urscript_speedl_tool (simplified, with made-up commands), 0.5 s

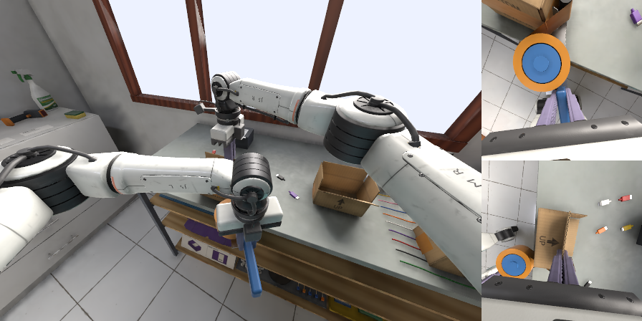R -36 357 431, 0 100 0, 38 0 92, 2. L 16 436 203, 0 100 6, 99 -1 16, 22. Base. Head -7 38. Camera 478, 0 61 79, 100 0 0

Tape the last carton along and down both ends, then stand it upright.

right: speedl(in_tool([0.000, 0.000, 0.000, 0.00, 0.00, 0.00]), a=5)
right: rq_move(252)
left: speedl(in_tool([-0.100, 0.049, -0.009, 0.03, 0.01, -0.37]), a=5)
left: rq_move(255)
set_base([0.000, 0.000, 0.000])
set_head([0.00, 0.00])
